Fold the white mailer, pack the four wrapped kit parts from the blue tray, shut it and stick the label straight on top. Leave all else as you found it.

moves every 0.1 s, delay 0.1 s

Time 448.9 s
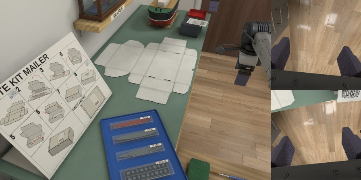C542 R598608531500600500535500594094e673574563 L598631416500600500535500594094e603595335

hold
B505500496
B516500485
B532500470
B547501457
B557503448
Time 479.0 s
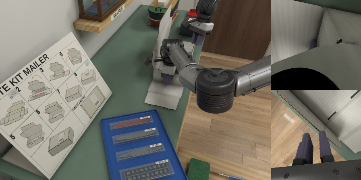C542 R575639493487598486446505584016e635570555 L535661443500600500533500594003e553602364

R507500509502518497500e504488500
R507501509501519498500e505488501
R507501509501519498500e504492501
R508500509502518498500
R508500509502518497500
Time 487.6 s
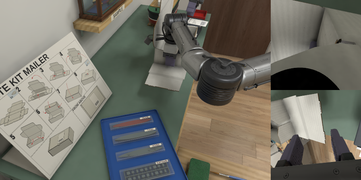C542 R573622545466576445526564573056e669582583 L535633443500600500533500594003e553593363

R504520507490500503500e509524504 L500475500
R499521494494500502500 L499479500
R496518490497500501500 L499483500
R497512492 L500492500
R499505497499500500500
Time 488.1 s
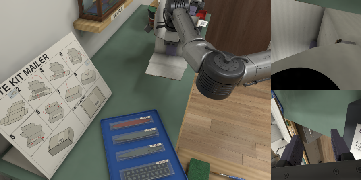C542 R576631548462564433521576561056e674594586 L535622443500600500533500594003e553589364

L500500500
R500500500500500500500
R499499499
R498498495501500500500
R496497490 L500500501
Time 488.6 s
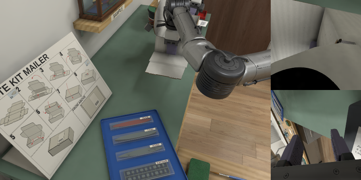C542 R575632547462564433521577560056e674595585 L535621443500600500533500594003e553588364

R493496480501500499500 L500501501
R491497474 L500504500
R492495476e489491496 L500513499
R494493483 L500523500
R495497485 L501534503
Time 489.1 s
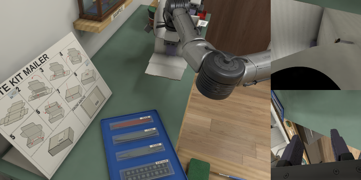C542 R572630539462565433522576561055e670593584 L535623442500600499533501595003e553589364

R495505484500500501500 L501541503e501512498
R494512479500501501500 L501545501e501513499
R492514476500502502500 L501545501e501515499
R491517473501503503500 L501545502e500515502
R490519471501504504500 L501542501
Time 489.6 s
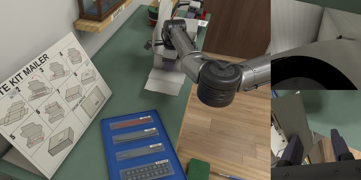C542 R569633530461564434522576561055e665593582 L535643442500600500533500594003e553596363

R490522468 L501533500500500500500
R489524467500502501500 L500524499
R488522466 L499516501
R488517466501500500500e475499484 L500512501
R488506464504500499500 L500507501
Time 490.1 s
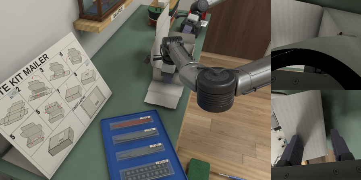C542 R564643514456563436522577560056e657596577 L535659443500600499533500594003e553601364

R487495464508500498500
R489493468514500495500
R492497476519500493500
R495504485522500493500
R497510492523500493500e474459460
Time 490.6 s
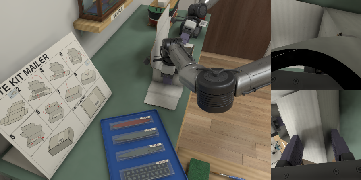C542 R558644498461576448526563573056e641581564 L535660443500600501533500594003e553602364

R499514496523500492500e476467459
R499517497523500492500e477475457
R500518498522501492500
R500519499522500493500
R500519499521500493500e481500463
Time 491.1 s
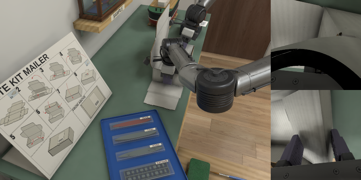C542 R557650495472595483532526591056e629565543 L535660443500600500533500594003e553602364

R500517500518500494500e484508472
R501511501511500496500e491508485
R501506501e497505496
R501502501501500500500
hold
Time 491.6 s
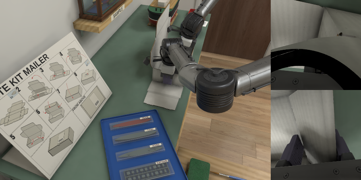C542 R557656495481598507533500595056e622567532 L535660443500600500533500594003e553602364

hold
R502501503501500497490
R503501506502500494460e499509504
R503501509503501493460e498512504
R503501510503501493460e499512505
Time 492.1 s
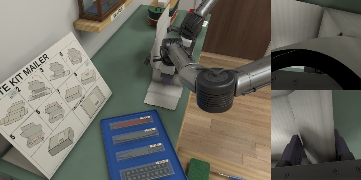C542 R557656496484598508533497594056e622568532 L535660443500600500533500594003e553602364

R503502510503500492500e499511503
R504502509503500492460e498512502
R503501508503500493461e499510502
R504501507503500494500e499509502
Re498506499
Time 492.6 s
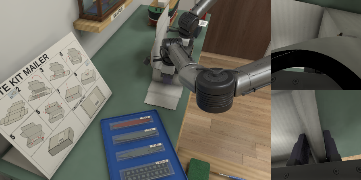C542 R558656500496599512533490594027e622574534 L535660443500600501533499594003e553602364

hold
hold
R502503500
hold
hold
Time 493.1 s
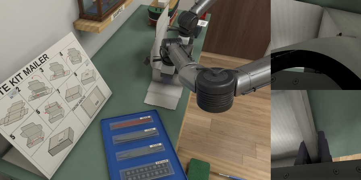C542 R559656501497599510533491594012e622575536 L535660443500600501533500594003e553602364

R502507500506501497508
R502509500
R502511500
R502514500
R502514499505500498508
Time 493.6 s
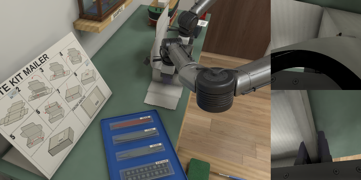C542 R559657501498599511533491594014e622576536 L535660443500600500533500594003e553602364

R502514499503500499508
hold
hold
hold
hold
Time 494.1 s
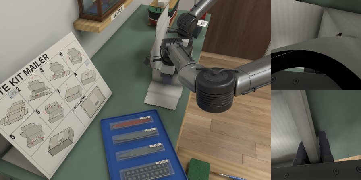C542 R559658501499599513533488594015e621577535 L535660443500600500533500594003e553602364

R502509499502500499500
R502509499502500499504 L502504499500501500540
R502507498499500500500 L502502499500501500540
R501505497495500502500 L502500499500500500540
R501503496493500503500 L502497499500500499540
